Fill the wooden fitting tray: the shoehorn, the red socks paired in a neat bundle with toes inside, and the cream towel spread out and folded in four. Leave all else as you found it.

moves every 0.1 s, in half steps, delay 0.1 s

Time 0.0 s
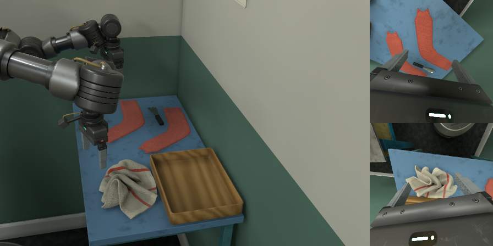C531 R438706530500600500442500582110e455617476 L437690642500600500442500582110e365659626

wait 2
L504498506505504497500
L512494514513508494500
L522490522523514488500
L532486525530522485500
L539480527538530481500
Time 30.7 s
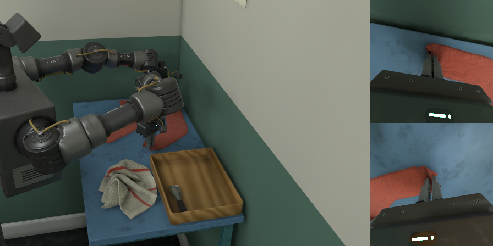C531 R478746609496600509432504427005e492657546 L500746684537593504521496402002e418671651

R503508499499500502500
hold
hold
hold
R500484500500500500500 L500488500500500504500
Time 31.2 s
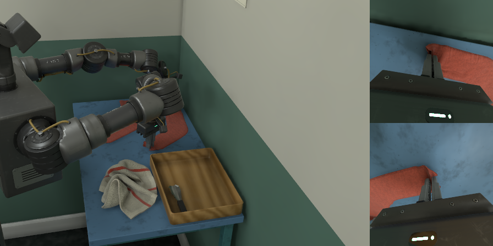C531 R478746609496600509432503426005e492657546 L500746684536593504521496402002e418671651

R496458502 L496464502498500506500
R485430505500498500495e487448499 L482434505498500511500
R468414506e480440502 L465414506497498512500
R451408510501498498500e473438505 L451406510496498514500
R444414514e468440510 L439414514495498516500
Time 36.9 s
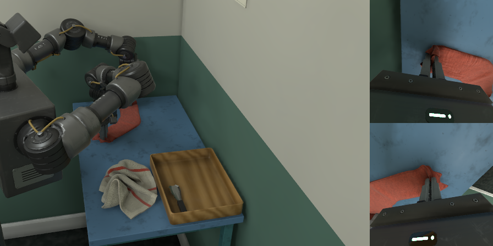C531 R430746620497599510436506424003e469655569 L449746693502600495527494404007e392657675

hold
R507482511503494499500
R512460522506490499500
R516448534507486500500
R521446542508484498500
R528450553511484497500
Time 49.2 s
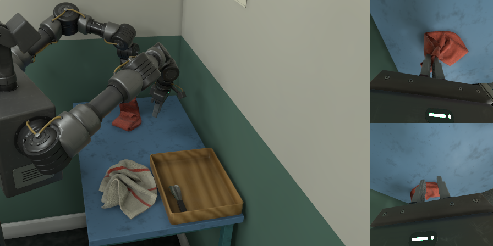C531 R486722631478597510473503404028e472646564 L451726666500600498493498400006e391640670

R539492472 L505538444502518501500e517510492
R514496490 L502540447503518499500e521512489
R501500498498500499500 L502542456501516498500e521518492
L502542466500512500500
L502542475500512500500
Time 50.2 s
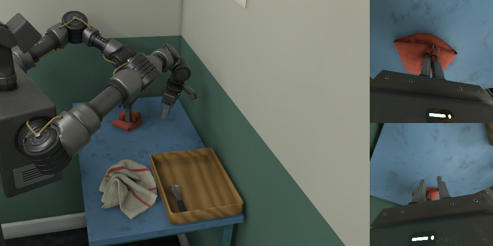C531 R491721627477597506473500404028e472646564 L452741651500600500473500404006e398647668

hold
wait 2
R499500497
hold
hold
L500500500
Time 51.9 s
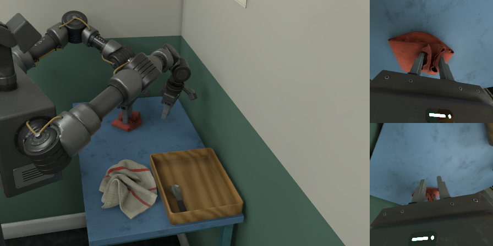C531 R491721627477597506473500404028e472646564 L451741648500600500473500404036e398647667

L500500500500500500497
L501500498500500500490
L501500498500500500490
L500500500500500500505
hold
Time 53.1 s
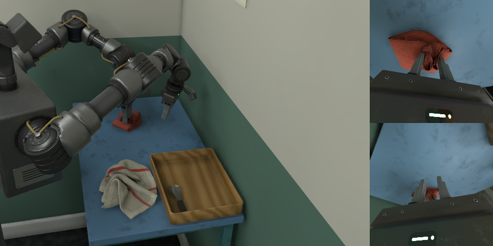C531 R490721627477597506473500404037e472646564 L451735648500600503477503403036e397643666

R433508524504500498533 L481416542516478501500e475430484
R413512533505502496500 L469434572518476502500e466434490
R405516539505502496500 L461456596516476501500e459456505
R403516541507500497500 L457472605516476501500e456476517
R402518543507500497500 L456474607516476501500
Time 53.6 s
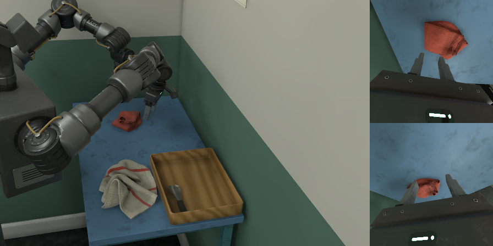C531 R467725637480597511473505404070e470646565 L442720670497598518500518402036e388630666

R402516540507500497500 L457472605516478501500
R404514536507500497500 L458472601516478501500
R412512535 L460474593516480501500
R427512530504500498500 L466478580513484501500
R458508518 L480486547509490501500
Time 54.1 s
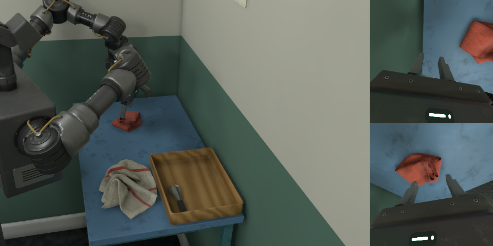C531 R446728645483597515473510404070e462649572 L433714692493596529515529406036e380628670

R485502505 L492494516
hold
hold
hold
R506526501
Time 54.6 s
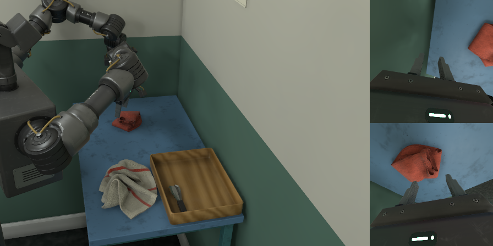C531 R444728646483597516473510404070e461649572 L432713694492595530517531406036e380628670

R512552500
R514568500 L503500499
R513566501502502501500
R507554500e504528505
R503538499500500500500e500520504
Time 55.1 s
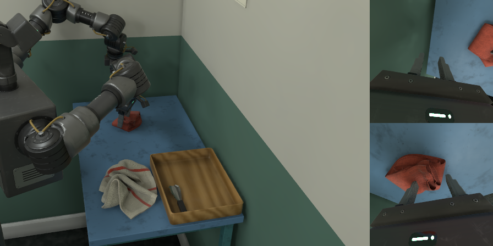C531 R447743646482597516472510405070e464658573 L432713694492595530517531406036e380628670

R500518500
hold
R499506497
hold
hold
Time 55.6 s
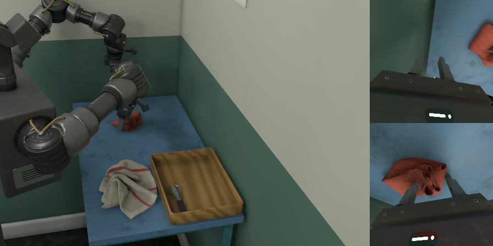C531 R447745646483597517472512405070e464659573 L432713694492595530517531406036e380628670

R501506503497500501460
R502506508497500501460
R504504512497500501460
R504506512497500501460
R503506511497500501490
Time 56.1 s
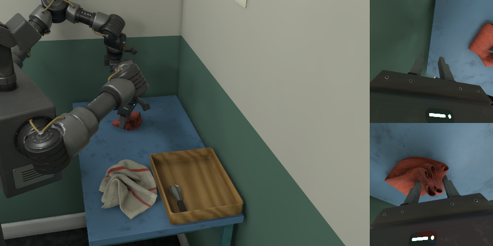C531 R448744648483597517472512405039e461660575 L432713694492595530517531406036e380628670

R502506508497500501490
R502508508497500501490
R503508511497500501490
R500508507497500501490
R499508502497500501490
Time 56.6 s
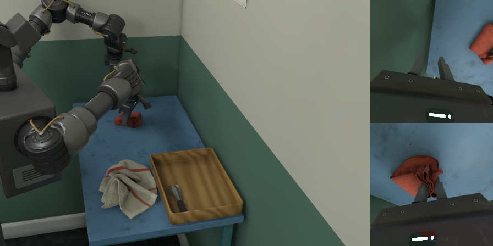C531 R449744651483597516472511405023e458661577 L432713694492595530517531406036e380628670

R500508500499500502490
R500508500499500502490
R500508500500500500490
R498508499498500499500
R498510499497500501492
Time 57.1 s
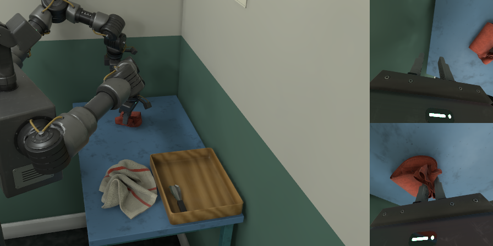C531 R449744651483597517472512405015e458661577 L432713694492595530517531406036e380628670

R499508497497500501492
R498508496497500501492
R497510498497500501494
R498510499497500501494
R497508498499500502495
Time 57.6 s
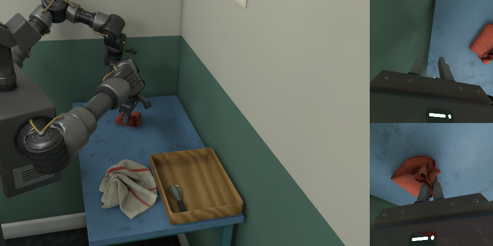C531 R449744651483597516472511405011e457661577 L432713694492595530517531406036e380628670

hold
hold
hold
hold
R500482496498490499500
R504454493498480499500
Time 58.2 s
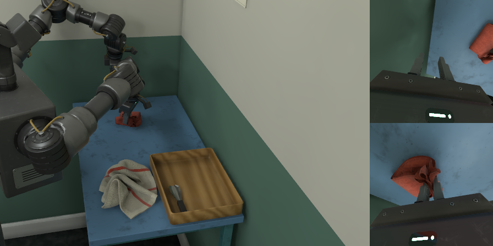C531 R449744651483597517472512405011e458660577 L432713694492595530517531406036e380628670

R511420483499470497500
R517398468500460496500
R527382453501452494500
R533382440502446494500
R545396422503440492500
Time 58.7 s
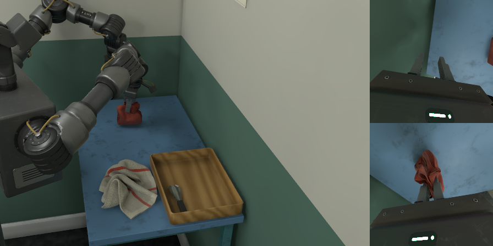C531 R453721644482598511505512401011e460640570 L432713694492595530517531406036e380628670

R553420404503438492500
R563452388501440494500e549422410
R569478378501442494500e552434405
R572494375502444494500
R569498378501446494500
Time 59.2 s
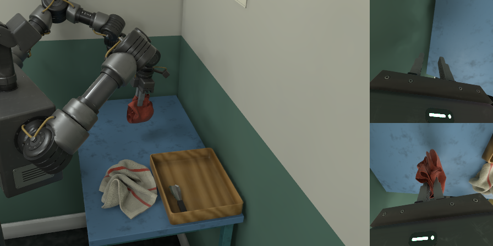C531 R470706614485599504559513420010e472620547 L432713694492595530517531406036e380628670

R569498376501446494500
R568498377501446494500e547480407
R569498376500446493500e552496403
R569498378500446493500e550504402
R570500377500446493500e545508398
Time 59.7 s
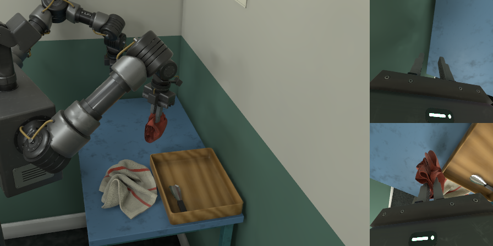C531 R486706586489599500587510453010e485616521 L432713694492595530517531406036e380628670

R569498378501446494500e542514396
R569498378501446494500e539522392
R570498377500446493500e528518392
R570500377501446491500e514510395
R568502380501448491500e502504400
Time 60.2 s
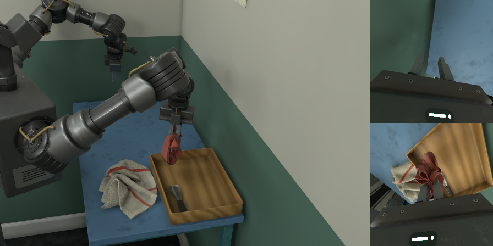C531 R504706554495600499600505498010e493620493 L432713694492595530517531406036e380628670

R557518394500456496500e502512414
R544536414499468497500e511528434
R530558436499482502500e524550451
R520568456498494503500e528556470
R523568474498498503500
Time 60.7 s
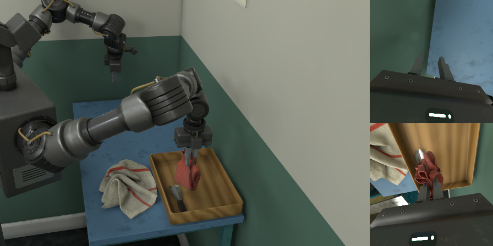C531 R516715531497600499596503527010e497629476 L432713694492595530517531406036e380628670

R534562488498500503500e527550505
R547550501500500504500e528548520
R555542511e524538534
R553536514499498502500e518528539
R542534512499498502500e513522536
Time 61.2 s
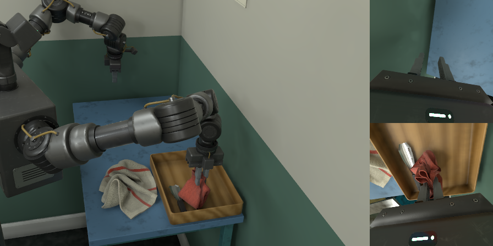C531 R527729530494600497596507527010e503639482 L432713694492595530517531406036e380628670

R531534510e512524529
R525536509499500502500e514532523
R523538505e514538518
R520536506501500503500e511532516
R514522504e507520511
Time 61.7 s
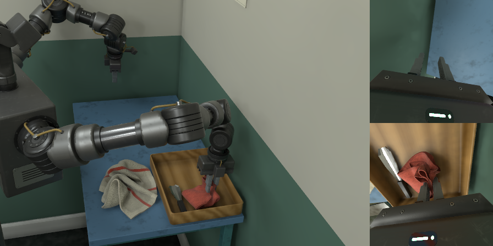C531 R534738532492600496596509526010e506647488 L432713694492595530517531406036e380628670

hold
hold
R498500499
R500500500500498500500
hold
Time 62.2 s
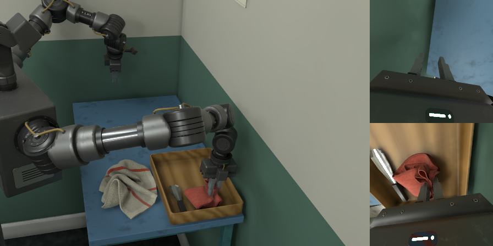C531 R535740533491600497596509527010e507648489 L432713694492595530517531406036e380628670

hold
R506500501500500500534
R514502504
R520502506
R520502506
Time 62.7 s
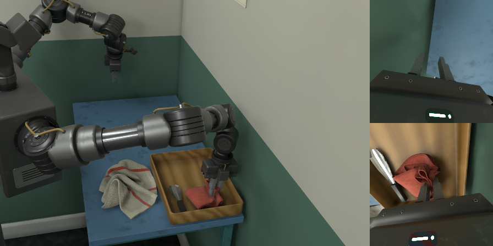C531 R537740533491600497596509527024e507649491 L432713694492595530517531406036e380628670

hold
hold
hold
hold
hold
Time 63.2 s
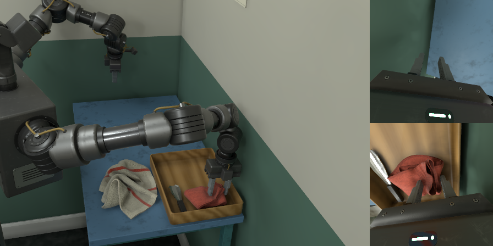C531 R539740534491600497596510527044e507649492 L432713694492595530517531406036e380628670

hold
R497472498497510501496
R490442496493520500500
R482420495491530499500
R469416493490534501500e479444496
R455430486490536501500e479448484
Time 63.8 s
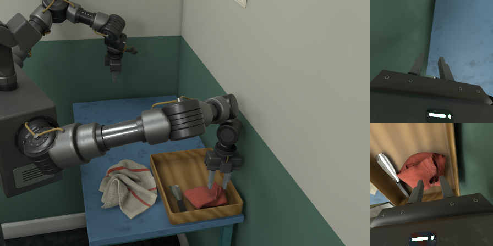C531 R537728533490599494599510511040e504640492 L432713694492595530517531406036e380628670

R440452479489536503500e478452472
R423476473491536504500e482464458
R407490468491536504500e486480447
R401498466490536501500e491496443
R403500467490536501500e488492448
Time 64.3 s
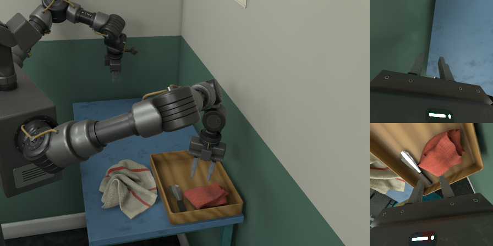C531 R518719526486598489597511478040e500633480 L432713694492595530517531406036e380628670

R404506465491536504500e485488455
R403512467491536504500e488496459
R404520468491534504500
R407526468491536504500
R409534469489536503500
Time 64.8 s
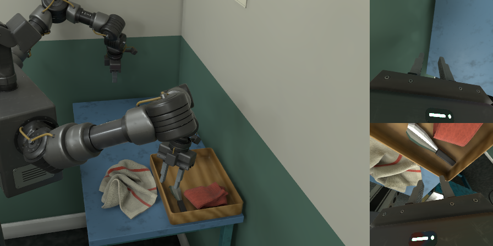C531 R494722518481597485585509448040e498634470 L432713694492595530517531406036e380628670

R412540471489536503500
R420540473492532502500
R434534477493526503500
R461520487496516502500
hold
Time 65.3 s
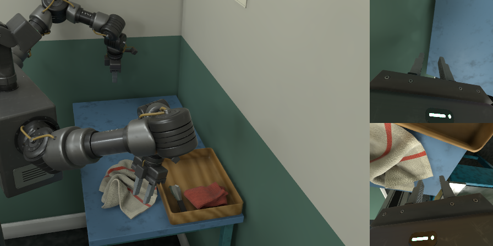C531 R474731511476596484568505426040e500640466 L432713694492595530517531406036e380628670

hold
hold
hold
R491522499502496501500
R482544498502494501500
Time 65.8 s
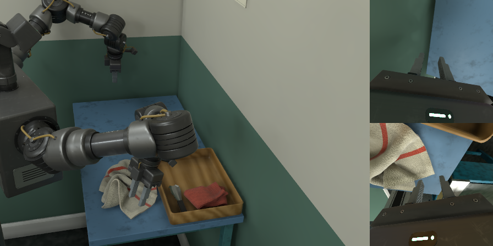C531 R473733511475596484567505426040e500641467 L432713694492595530517531406036e380628670

R479556496500494500500
R481554497500494500500
R487544499
R494534499
R498520499
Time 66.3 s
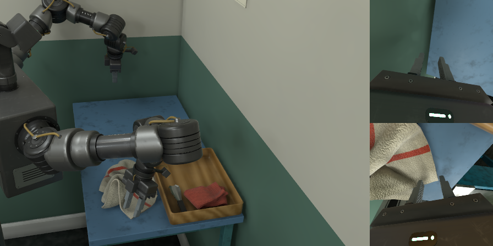C531 R469746510476595483570505429040e504650472 L432713694492595530517531406036e380628670

hold
hold
hold
R496504502500500500490
R493504507500500500490
R489504510500500500460
